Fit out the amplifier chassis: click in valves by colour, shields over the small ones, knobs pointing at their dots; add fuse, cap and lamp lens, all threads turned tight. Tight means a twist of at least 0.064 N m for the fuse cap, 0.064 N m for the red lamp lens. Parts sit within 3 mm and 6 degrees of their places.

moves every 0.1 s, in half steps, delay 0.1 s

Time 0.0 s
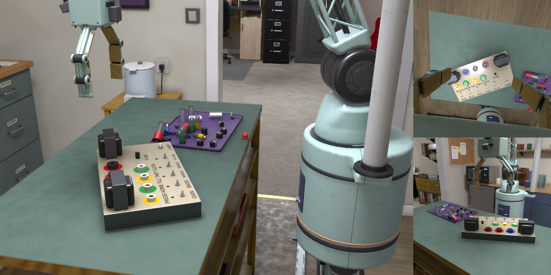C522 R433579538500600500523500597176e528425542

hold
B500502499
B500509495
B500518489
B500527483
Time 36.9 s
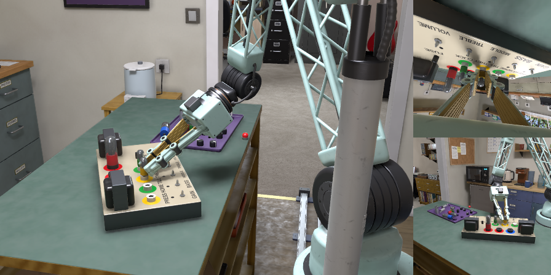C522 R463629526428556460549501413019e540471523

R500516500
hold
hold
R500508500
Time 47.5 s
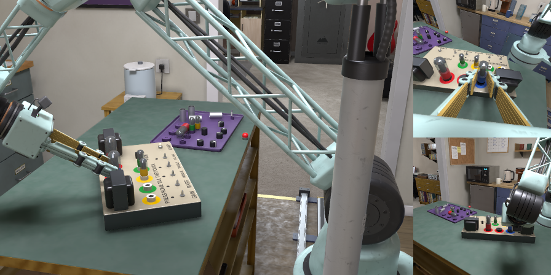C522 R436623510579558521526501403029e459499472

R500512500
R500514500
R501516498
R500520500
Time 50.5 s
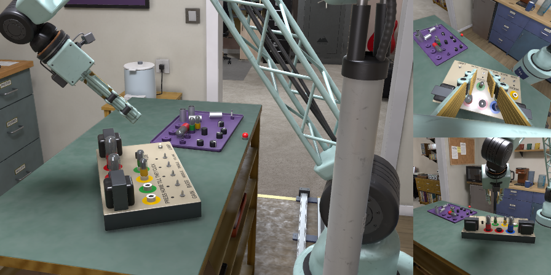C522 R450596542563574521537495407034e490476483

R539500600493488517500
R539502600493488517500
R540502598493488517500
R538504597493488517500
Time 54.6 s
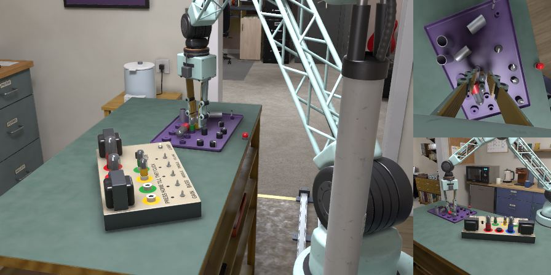C522 R492639645500600500573500432033e531494551

hold
hold
hold
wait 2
R500496500
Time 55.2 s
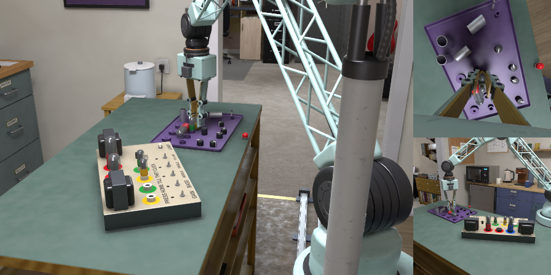C522 R492639645500600500573500432019e531494551

R500486500e500484500
R500468500e499468502
R500454500e500456500
R500448500e502454496
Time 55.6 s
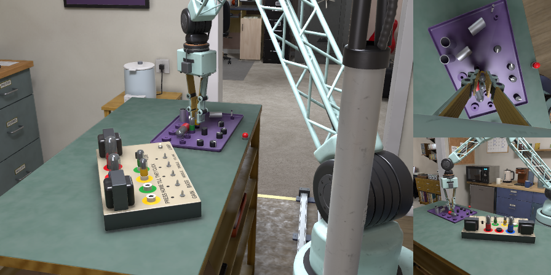C522 R492636645500600500573500432019e531490551

R500450500e502456496
R500456500e501460498
R500464500e499462502
R500462500e499460502
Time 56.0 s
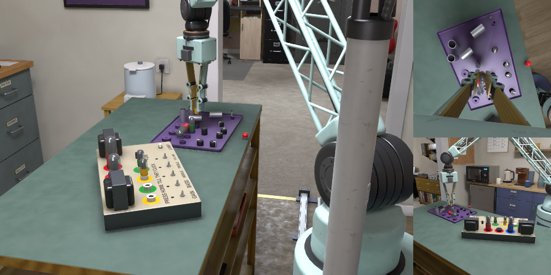C522 R492624644500600500573500432019e531481550

R500462500e499460502
R500472500e498464504
R500488500e498480504
hold
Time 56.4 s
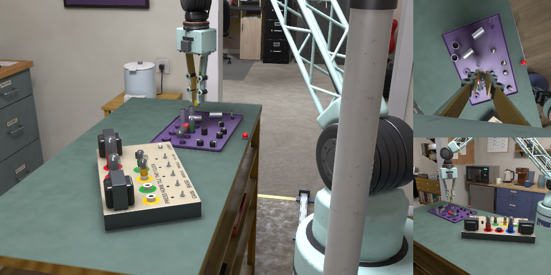C522 R492617645500600500573500432019e531472551

hold
hold
hold
hold
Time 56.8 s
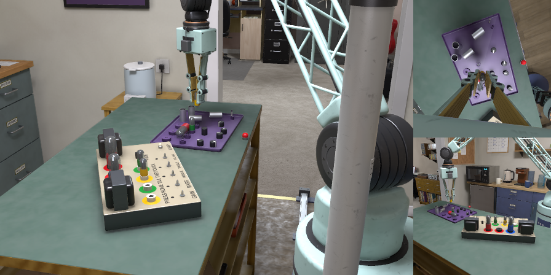C522 R492617644500600500573500432019e531472551

B497507508
B490520521
B484533533
B483539538
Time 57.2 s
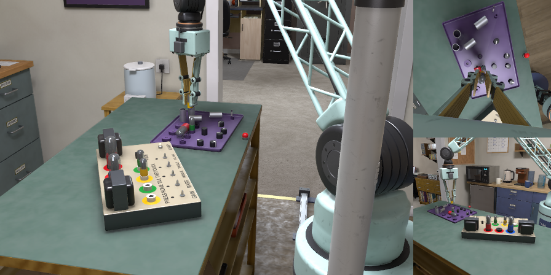C522 R486617638499600498575500434019e527472547

B485536534
B491523522
hold
hold
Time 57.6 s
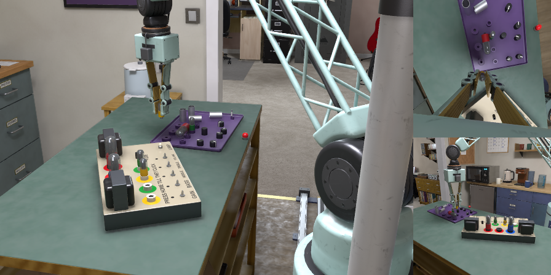C522 R462617611501600502581500442019e512471524

hold
hold
hold
hold
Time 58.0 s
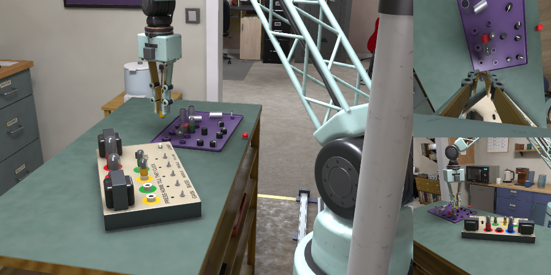C522 R463617613500600500581500441019e513472525

R500486496
R501474487
R503470467500502500500
R502474442
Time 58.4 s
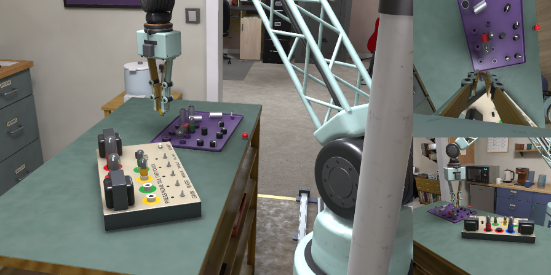C522 R463613611500600500581500441019e514470523

R502480415498504499500
R504484400498504499500
R503490391498504499500
R504492389496504498500
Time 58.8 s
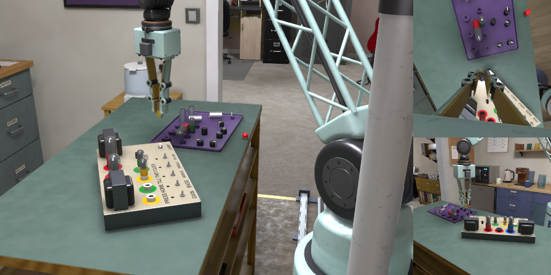C522 R464610592499600502579502439019e516459511

R504496389494504498500
R505498392494504500500
R503498391496504500500
R504498389496504500500
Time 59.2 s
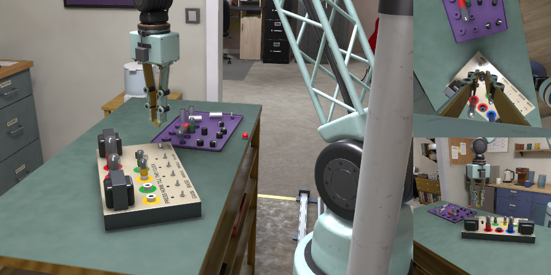C522 R464609568499600502577502436019e519450495

R504500389494504498500
R503502391494504498500
R503504391494504498500
R503506391496504500500
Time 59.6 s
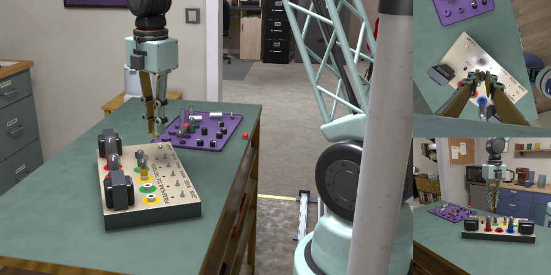C522 R465609543500600502575501434019e521443481

R503508391496504500500
R504508389496504500500
R503510391494504500500
R502516393494504500500
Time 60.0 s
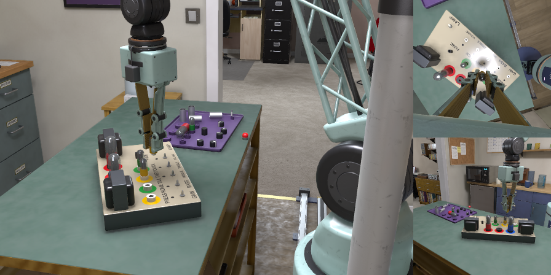C522 R465611519500600502573502432019e523438468

R503524398494504500500
R503532402496504500500
R501538429
R499540461
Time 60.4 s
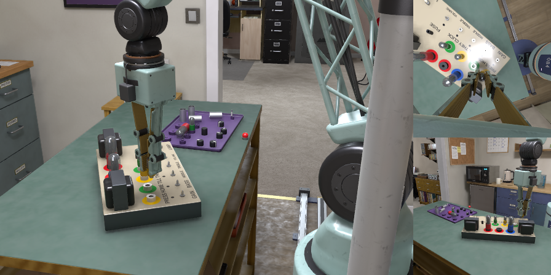C522 R466617497500600502571501429019e522436458

R500534485
R500524496496502500500
R500512500
hold
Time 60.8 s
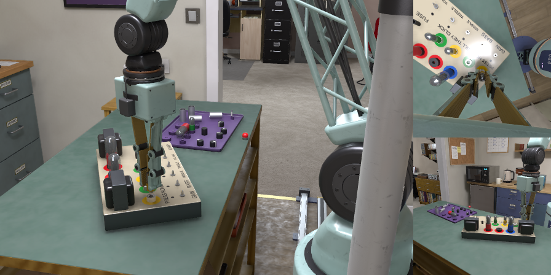C522 R466623494500600500570500429019e517438460

hold
hold
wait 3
R499500502
hold
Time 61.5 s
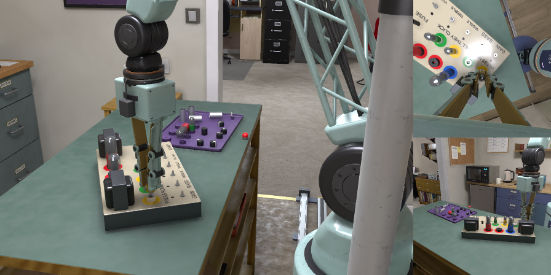C522 R466623494500600500570500429019e517438460

hold
hold
R500506500
R500510500
R500512500
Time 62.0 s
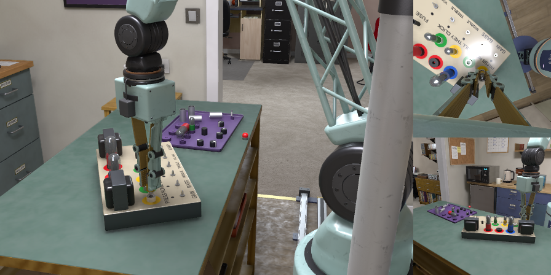C522 R466624494500600500570500429019e516438461

R500510500
R500510500
R500510500
R500512500
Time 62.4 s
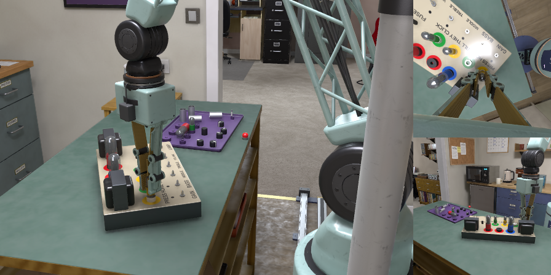C522 R466626494500600500570500429019e515439462

R499516502
R499518502
R499520502
hold
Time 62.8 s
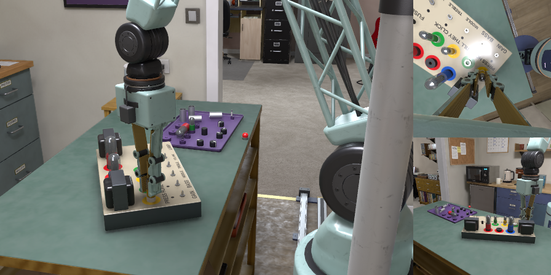C522 R466627494500600500570500429019e513440463

hold
R499508502
R499502502500500500510
R499500502500500500509
hold
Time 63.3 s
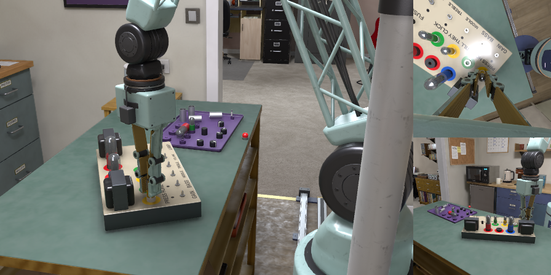C522 R466627494500600499570500429019e513440463

hold
hold
hold
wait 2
R500486500
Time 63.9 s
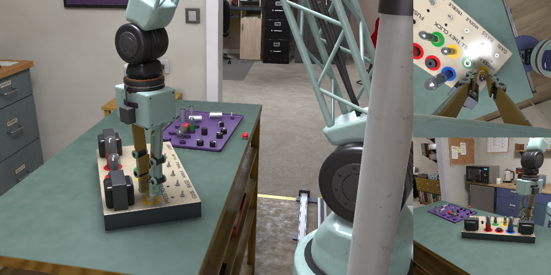C522 R466627494500600500570500429028e513440463

R500470500
R501450498
R501440503
R505436526500506500500
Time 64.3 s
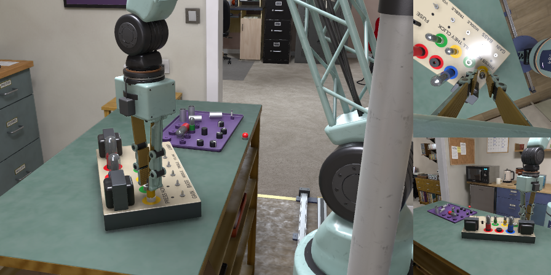C522 R465621494500600500570500429028e519437459

R508442555500514500506
R510460582499518497500
R512480598499520497500
R513494607501520498500
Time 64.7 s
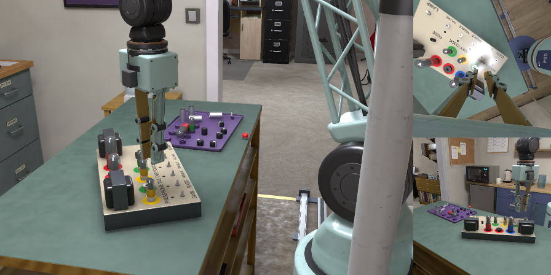C522 R467609505499600500564500423034e528434458

R517496608503520499500
R515498607503520499500
R515500606503520497500
R515500607505520498500
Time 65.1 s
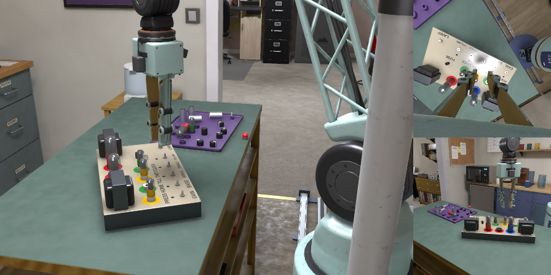C522 R470607525499600498554499416034e527437470

R515502606505520498500
R517504608505522498500
R515504607504522500500
R515504607504520500500
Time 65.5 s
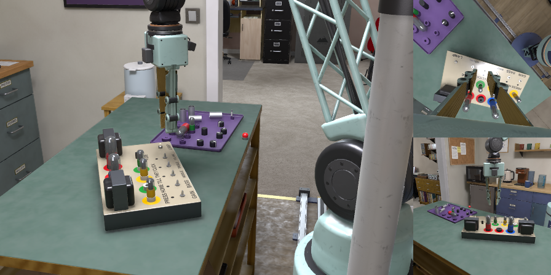C522 R473607548500600498540498408034e526442483

R517506608505520498500
R515508607505520498500
R515506606504520500500
R515508606504520500500
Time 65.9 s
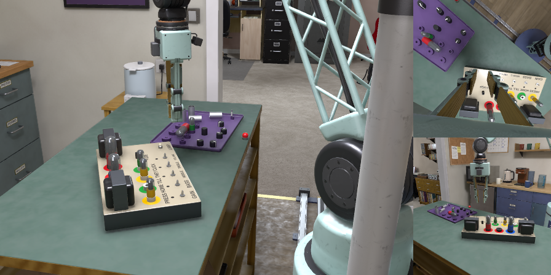C522 R477607574500600498524498403034e525448497

R515510607504520500500
R515512607504520500500
R515512606504520500500
R515514606504520500500
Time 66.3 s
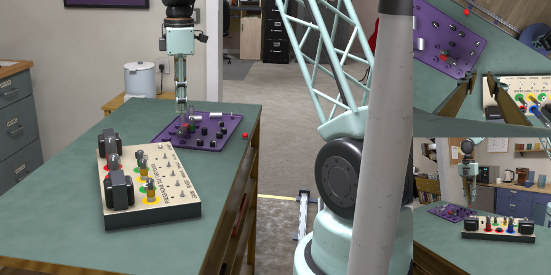C522 R480608594500600498511498401034e525457512

R515518606504522500500
R515522606504522500500
R514528603504520500500
R512538598506518500500
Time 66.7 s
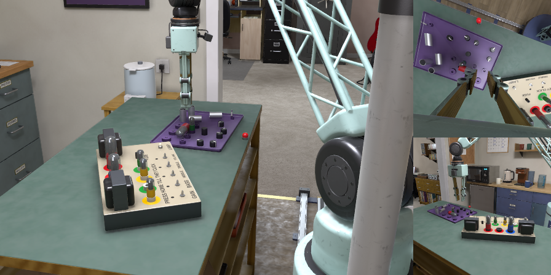C522 R484612619500600497493497400034e525468527

R513548585506518500500
R509552558504516500500
R505550530504512500500
R502538512
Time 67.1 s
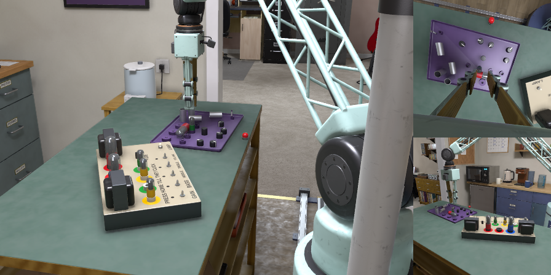C522 R486619635500600498481498402034e525482541

R501526503
hold
R500504500
hold
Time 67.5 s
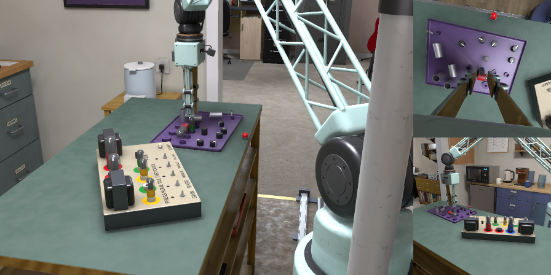C522 R487627638500600499477499403034e524484543

hold
hold
hold
R500512500
R502524501
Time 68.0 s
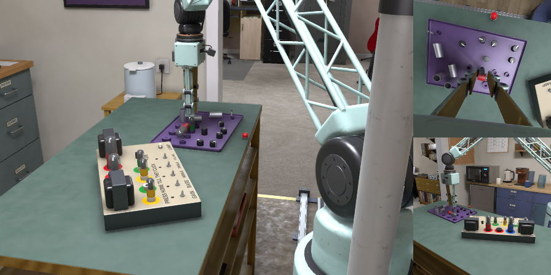C522 R487626638500600500477500403034e524484542

R502534501
R502536501
R500528500
R500518500
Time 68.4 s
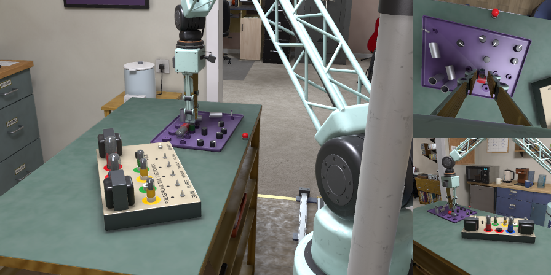C522 R487633638500600499478499403034e523486545

hold
hold
hold
R500500500500500500466
hold
